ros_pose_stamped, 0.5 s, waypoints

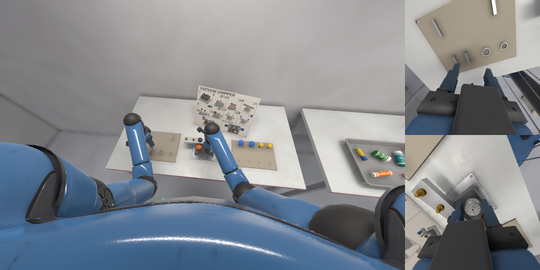R 465 -1 110, 0 0 -100, -89 46 0, 44. L 457 383 143, 0 0 -100, -50 -87 0, 59. Base. Head 6 59. Camera 97 7 894, 51 5 -86, 10 -99 0
right_pose: {position: {x: 0.4651, y: -0.0014, z: 0.1100}, orientation: {x: 0.520, y: -0.854, z: 0.000, w: 0.001}}
right_gripper: {position: 0.0441}
left_pose: {position: {x: 0.4574, y: 0.3833, z: 0.1427}, orientation: {x: -0.966, y: 0.258, z: 0.000, w: 0.001}}
left_gripper: {position: 0.0589}
base: {forward: 0.0000, left: 0.0000, turn_left: 0.000}
head: {pan: 0.103, tilt: 1.033}

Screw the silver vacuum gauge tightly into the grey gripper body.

right_pose: {position: {x: 0.4656, y: -0.0023, z: 0.1093}, orientation: {x: 0.876, y: -0.483, z: 0.001, w: 0.001}}
left_pose: {position: {x: 0.4576, y: 0.3833, z: 0.1426}, orientation: {x: -0.966, y: 0.258, z: 0.000, w: 0.001}}
